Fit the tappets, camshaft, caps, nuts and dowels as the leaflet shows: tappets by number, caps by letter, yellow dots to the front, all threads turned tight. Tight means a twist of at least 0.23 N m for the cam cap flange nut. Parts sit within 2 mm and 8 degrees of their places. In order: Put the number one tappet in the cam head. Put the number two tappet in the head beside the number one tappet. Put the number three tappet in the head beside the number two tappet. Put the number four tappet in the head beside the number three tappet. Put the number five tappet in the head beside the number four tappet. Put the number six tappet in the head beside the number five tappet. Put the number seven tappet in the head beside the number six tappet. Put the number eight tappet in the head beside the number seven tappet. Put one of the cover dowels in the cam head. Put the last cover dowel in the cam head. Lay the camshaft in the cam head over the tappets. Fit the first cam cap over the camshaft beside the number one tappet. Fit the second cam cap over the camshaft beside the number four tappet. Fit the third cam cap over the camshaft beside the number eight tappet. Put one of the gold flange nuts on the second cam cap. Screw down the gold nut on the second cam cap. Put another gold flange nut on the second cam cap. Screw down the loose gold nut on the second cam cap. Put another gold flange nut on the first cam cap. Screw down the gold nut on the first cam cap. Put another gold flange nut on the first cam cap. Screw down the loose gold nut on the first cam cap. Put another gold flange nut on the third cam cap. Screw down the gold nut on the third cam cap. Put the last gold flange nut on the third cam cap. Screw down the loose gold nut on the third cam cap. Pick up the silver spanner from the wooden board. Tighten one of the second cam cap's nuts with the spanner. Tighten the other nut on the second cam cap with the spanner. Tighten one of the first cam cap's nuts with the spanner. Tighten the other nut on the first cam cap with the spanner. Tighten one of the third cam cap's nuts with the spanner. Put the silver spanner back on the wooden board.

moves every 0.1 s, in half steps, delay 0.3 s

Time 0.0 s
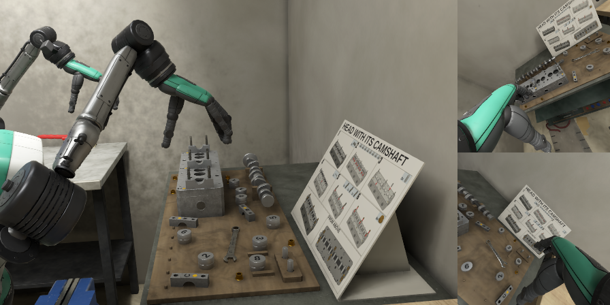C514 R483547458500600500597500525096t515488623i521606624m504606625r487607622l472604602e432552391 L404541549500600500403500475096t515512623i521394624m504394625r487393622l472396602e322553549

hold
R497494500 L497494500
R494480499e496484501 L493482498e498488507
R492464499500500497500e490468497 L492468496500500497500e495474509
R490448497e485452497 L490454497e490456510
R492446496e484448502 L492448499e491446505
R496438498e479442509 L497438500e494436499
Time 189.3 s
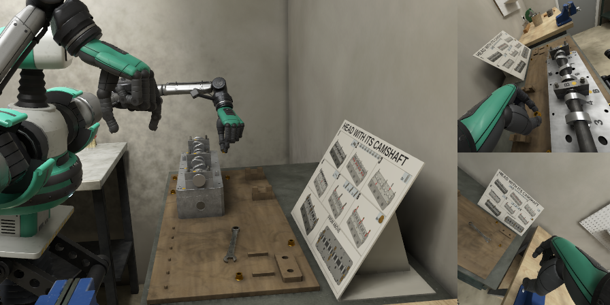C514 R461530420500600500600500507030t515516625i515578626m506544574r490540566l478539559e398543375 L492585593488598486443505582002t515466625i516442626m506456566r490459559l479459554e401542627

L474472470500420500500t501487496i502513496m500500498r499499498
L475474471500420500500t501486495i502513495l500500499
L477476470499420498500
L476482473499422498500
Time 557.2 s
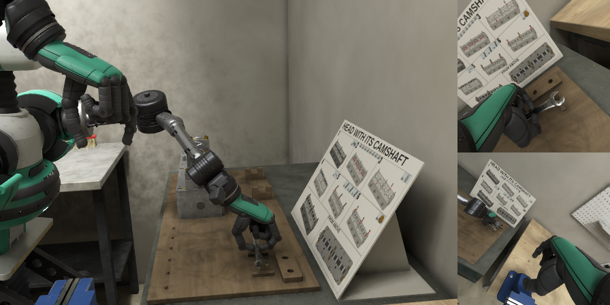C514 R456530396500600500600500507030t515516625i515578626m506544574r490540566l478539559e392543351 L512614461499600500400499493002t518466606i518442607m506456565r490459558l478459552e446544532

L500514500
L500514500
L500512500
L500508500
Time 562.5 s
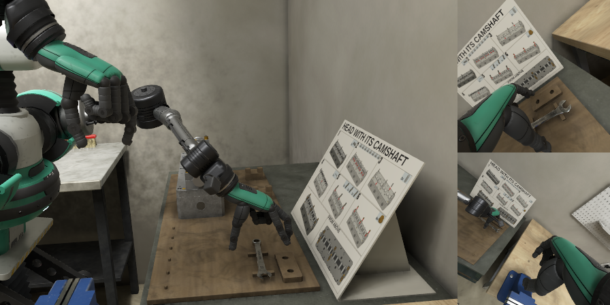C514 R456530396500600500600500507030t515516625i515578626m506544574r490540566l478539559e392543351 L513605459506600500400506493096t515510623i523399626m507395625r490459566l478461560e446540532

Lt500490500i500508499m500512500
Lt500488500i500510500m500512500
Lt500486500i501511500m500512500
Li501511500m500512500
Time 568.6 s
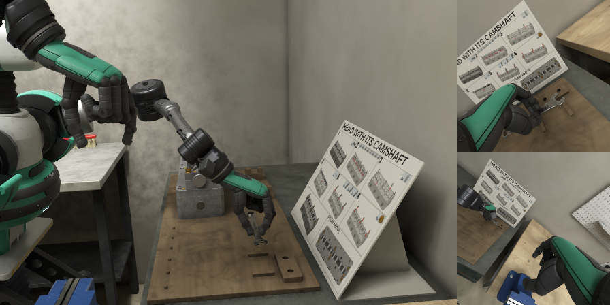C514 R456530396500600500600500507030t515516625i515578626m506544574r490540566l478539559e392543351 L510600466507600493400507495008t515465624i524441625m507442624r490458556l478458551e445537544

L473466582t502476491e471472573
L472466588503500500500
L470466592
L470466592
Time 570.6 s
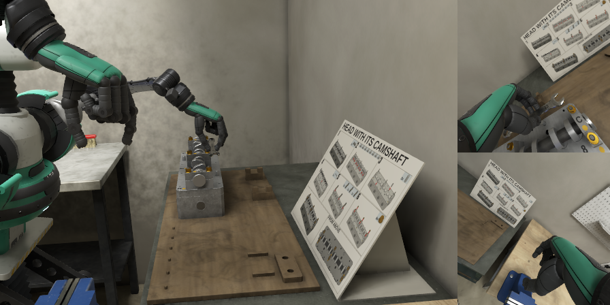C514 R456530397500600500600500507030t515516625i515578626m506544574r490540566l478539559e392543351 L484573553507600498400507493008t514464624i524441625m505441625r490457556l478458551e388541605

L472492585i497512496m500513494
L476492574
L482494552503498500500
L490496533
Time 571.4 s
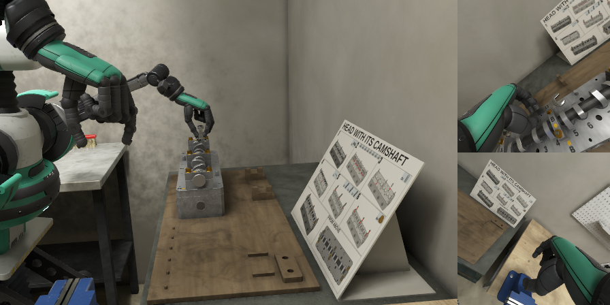C514 R456530397500600500600500507030t515516625i515578626m506544574r490540566l478539559e392543351 L475571582507600501401507493008t514465624i523441625m507442625r490457556l478458551e371550607

Li498509497m499510495
Li498508497
Lt502480492
hold
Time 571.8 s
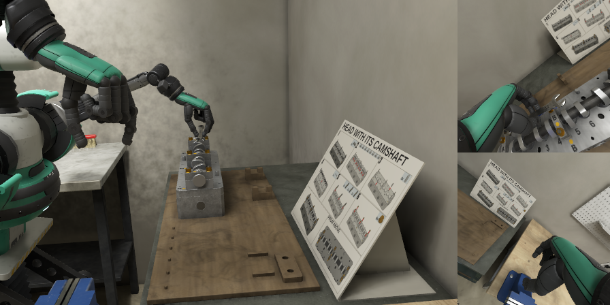C514 R456530397500600500600500507030t515516625i515578626m506544574r490540566l478539559e392543351 L475570582507600501401507493008t514465624i524442625m507442625r490457556l478458551e371550607

L500498500
L501494504t503478492m499511495
L501492512501498502500t503477491i498510496
L501498527502496503500
L503508540505494504500
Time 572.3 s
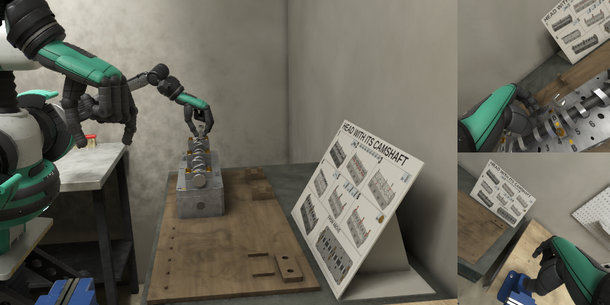C514 R456530397500600500600500507030t515516625i515578626m506544574r490540566l478539559e392543351 L475570582507600501401507493008t514465624i523442625m507442625r490457556l478458551e371550607

L505524555506492505500
L507534561508492507500
L505538555508492507500
L502534539
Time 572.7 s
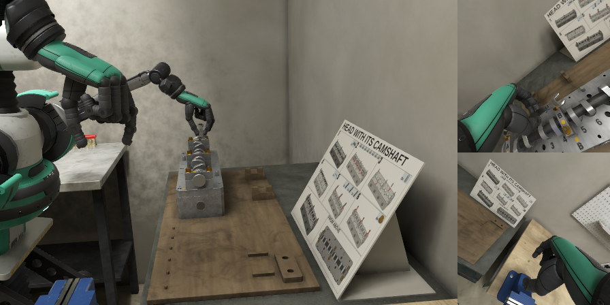C514 R456530396500600500600500507030t515516625i515578626m506544574r490540566l478539559e392543351 L475571588505600503401505490008t515465624i523442625m507442625r490457556l478458551e371550607

L502526522504496502500i499510496m498512494
L499516508
L500508503t503476491
L500502500t503476490i498511496
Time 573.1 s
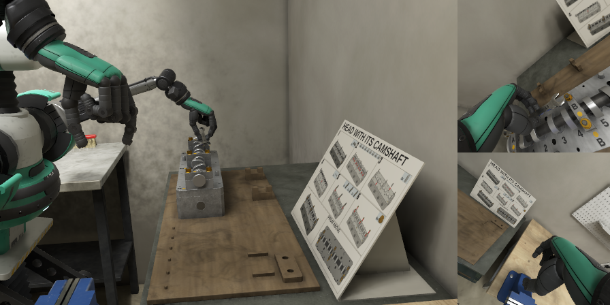C514 R456530397500600500600500507030t515516625i515578626m506544574r490540566l478539559e392543351 L476578598501600507401502486008t514465624i523442625m507442625r490457556l478458551e371550607

Lt503475490
hold
hold
L490500497497500500500
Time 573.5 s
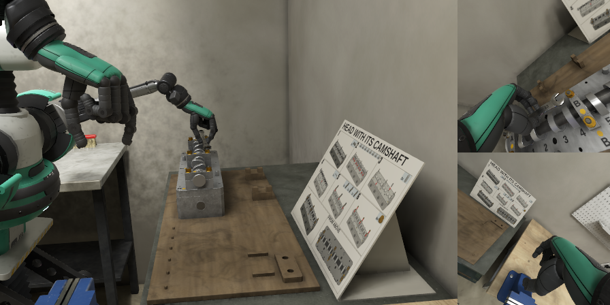C514 R456530397500600500600500507030t515516625i515578626m506544574r490540566l478539559e392543351 L476580599501600508401502485008t515465624i523441625m505442624r490457556l478458551e370550607

L485502494494498499500
L487502493
L494502489
L500500490t502476490
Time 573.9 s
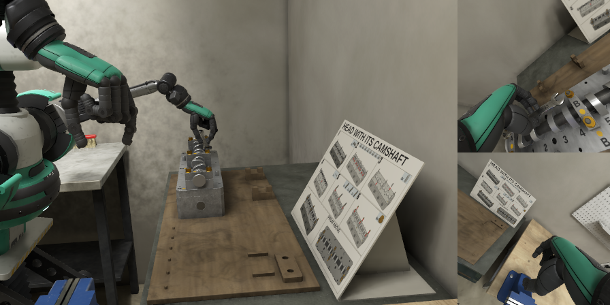C514 R456530397500600500600500507030t515516625i515578626m506544574r490540566l478539559e392543351 L475580599501600507401502485008t515465624i523441625m505442625r490457556l478458551e369551607

L501500492
L504500495
L503500498
L504498499
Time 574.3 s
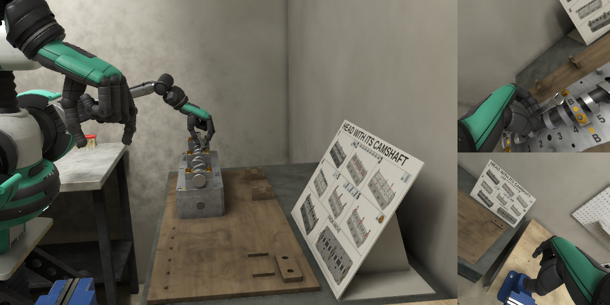C514 R456530397500600500600500507030t515516625i515578626m506544574r490540566l478539559e392543351 L474581597501600506401502484008t514465624i523441625m505442625r490457556l478458551e369551607

L506498501500502500500
hold
L503500500500502500500
hold
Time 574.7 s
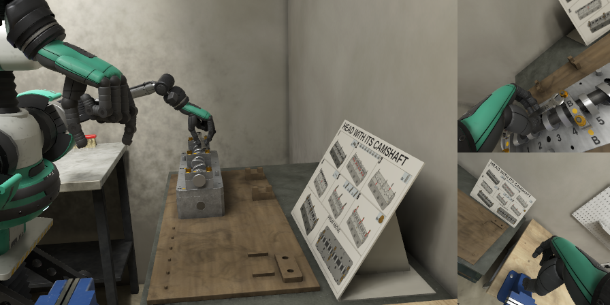C514 R456530397500600500600500507030t515516625i515578626m506544574r490540566l478539559e392543351 L475581596501600506401502484008t514465624i523441625m505442625r490457556l478458551e369551607

L502498499
hold
hold
hold
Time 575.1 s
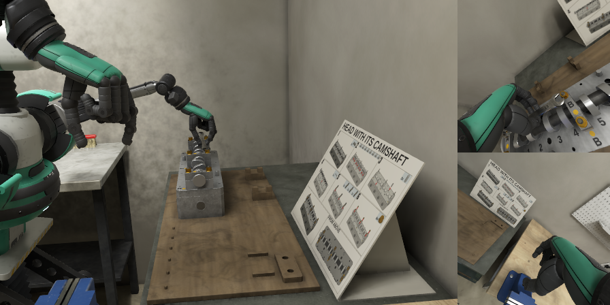C514 R456530397500600500600500507030t515516625i515578626m506544574r490540566l478539559e392543351 L476581596501600506401502485008t514465624i523441625m505442625r490457556l478458551e370550607

L507500502500512500500
L514500502500522500500
L518500501500528500500
L517498499499528498500t502477491
L517498499499528498500
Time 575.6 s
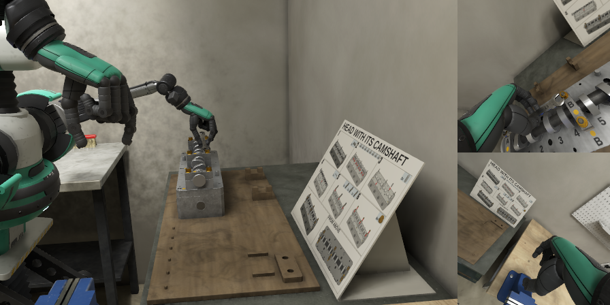C514 R456530397500600500600500507030t515516625i515578626m506544574r490540566l478539559e392543351 L477581596501600506400502493008t514465624i523442625m505442625r490457556l478458551e371550607

L517498499500526500500
L516498498502526499500
L515498496502524499500
L510498497500520500500
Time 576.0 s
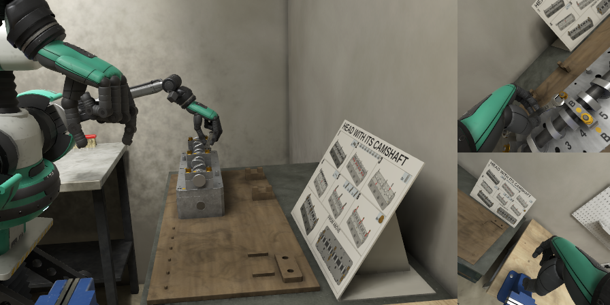C514 R456530397500600500600500507030t515516625i515578626m506544574r490540566l478539559e392543351 L481581596502600505401502514008t514465624i523442625m505442625r490457556l478458551e374549607

L508498497500514500500
L503500498499508498500
L502500499499504498500
hold
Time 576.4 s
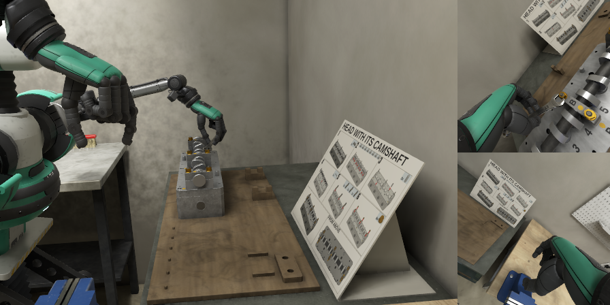C514 R456530397500600500600500507030t515516625i515578626m506544574r490540566l478539559e392543351 L483581596503600505404502527008t514465624i523442625m505442625r490457556l478458551e377548607

hold
hold
L500498497501504502500
L501498494501506502500
L505498494500512500500
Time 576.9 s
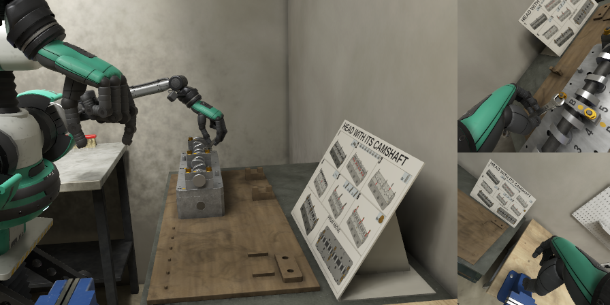C514 R456530397500600500600500507030t515516625i515578626m506544574r490540566l478539559e392543351 L484581595504600505404502528008t514465624i523442625m505442625r490457556l478458551e377548607

L508500494500516500500
L511500494500520500500
L511498494500520500500t501478491m501511494
L509498495499516498500
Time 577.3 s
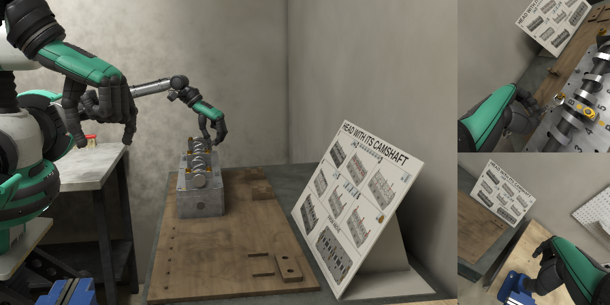C514 R456530397500600500600500507030t515516625i515578626m506544574r490540566l478539559e392543351 L484581594504600505407502535008t514465624i523441625m505442625r490457556l478458551e379547607

L505498496500510500500
hold
L500498497500502500500
hold
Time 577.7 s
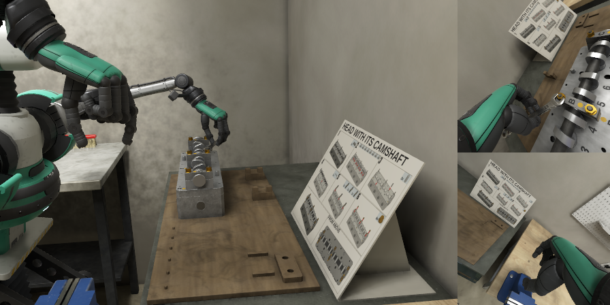C514 R456530397500600500600500507030t515516625i515578626m506544574r490540566l478539559e392543351 L486581594504600504411502545008t514465624i523442625m507442624r490457556l478458551e381546607

hold
L496498501500492500500
L491498502500486500500
L492498499500488500500
L495498496
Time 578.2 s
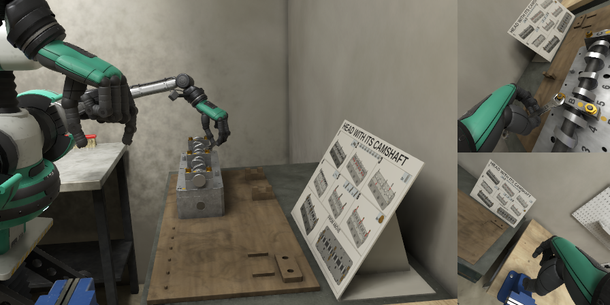C514 R456530397500600500600500507030t515516625i515578626m506544574r490540566l478539559e392543351 L486581594504600504411502546008t514465624i523442625m507442624r490457556l478458551e381546607

L505498494500510500500
L514500492500526500500t502477491m499510495
L518500491500534500500
L517498489500534500500
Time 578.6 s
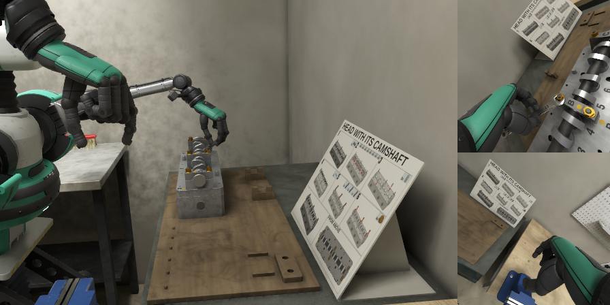C514 R456530396500600500600500507030t515516625i515578626m506544574r490540566l478539559e392543351 L485581593504600504408502540008t514465624i523442625m507442624r490457556l478458551e380547607

L517498489502532499500
L517498487500532500500
L516498485499532498500e534486494
L515498486499530498500
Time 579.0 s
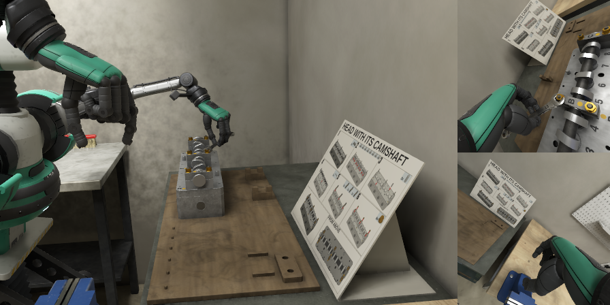C514 R456530397500600500600500507030t515516625i515578626m506544574r490540566l478539559e392543351 L489581592505600503419502559008t514465624i523442625m507442624r490457556l478458551e387545606

L510498490500520500500
hold
hold
hold
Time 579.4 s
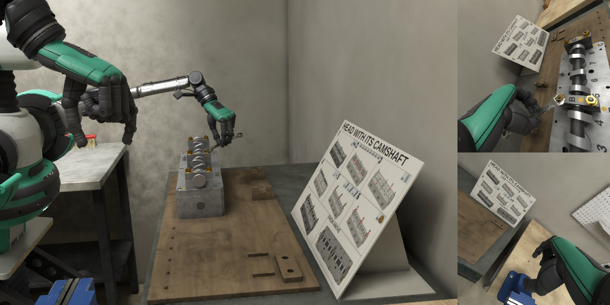C514 R456530397500600500600500507030t515516625i515578626m506544574r490540566l478539559e392542351 L491581589506600502434502575008t514465624i523442625m507442624r490457556l478458551e393543604

L504498495500508500500
L507498489500516500500
L509498485500522500500
L509500485500522500500
